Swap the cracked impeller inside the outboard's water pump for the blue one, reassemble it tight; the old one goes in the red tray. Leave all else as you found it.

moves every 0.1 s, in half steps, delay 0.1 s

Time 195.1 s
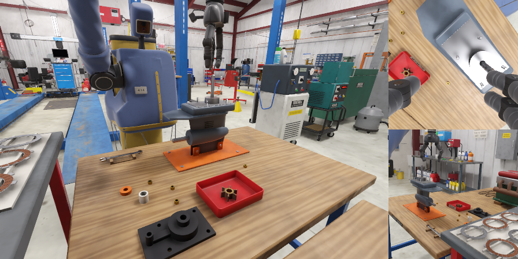C520 R516497416500600501526499597085t500445677i515553678m485554678e403401426

R476538404497480501500
R476542404497478501500
R477546407498478499500
R479550408498478499500
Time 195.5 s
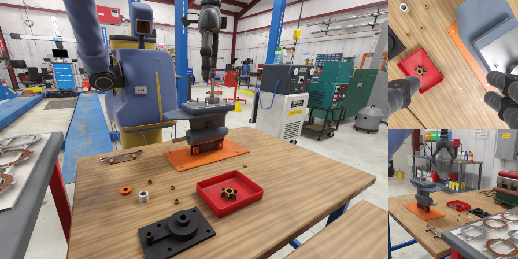C520 R512504397499600500513500599085t500445677i515553678m485554678e402403422

R478552409498478499500
R480556410498476499500e502540455
R479556412498476499500e502548448
R479560415497476501500e503552446
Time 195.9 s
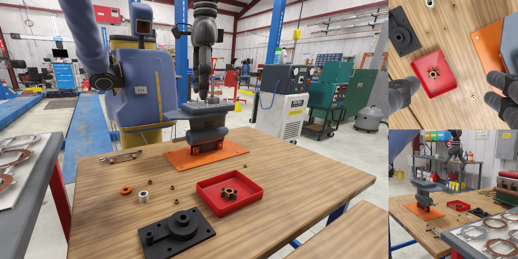C520 R507515377500600501497499600085t500445677i515553678m485554678e401410414

R481562416498476499500e501560441
R480566417498478499500e504560445
R479570419498478499500e505558450
R483572424497478501500e505566446
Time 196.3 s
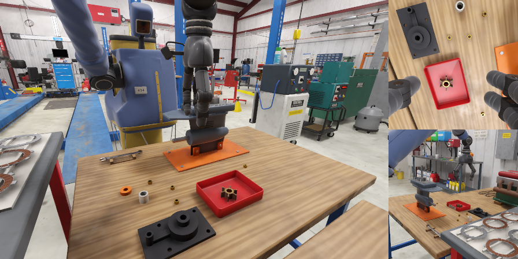C520 R502531357500600501478499597085t500445677i515553678m485554678e401424401

R483576428497480501500e506568448
R484582431498480499500e505576446
R485584437498482499500e504578449
R488588445498484499500
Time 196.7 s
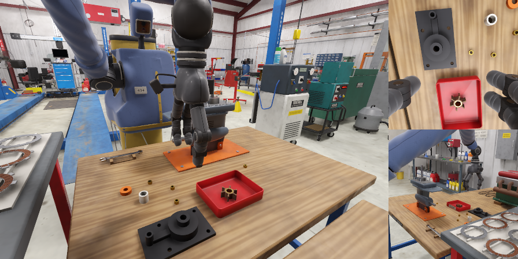C520 R499546343500600500465499594085t500445677i515553678m485554678e402434393

R491588456498486499500e504574456
R493580471498488499500e500574459
R494570483498490499500e500562468
R498550492e505542480
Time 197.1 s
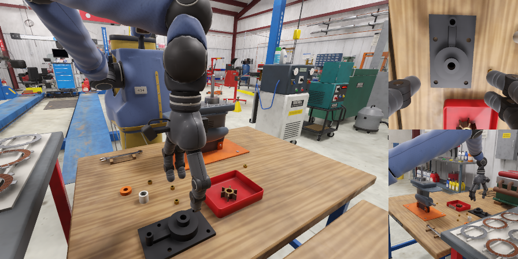C520 R496564332500600501455499589085t500445677i515553678m485554678e402449384

R499530497497498501500
R501512503
hold
hold
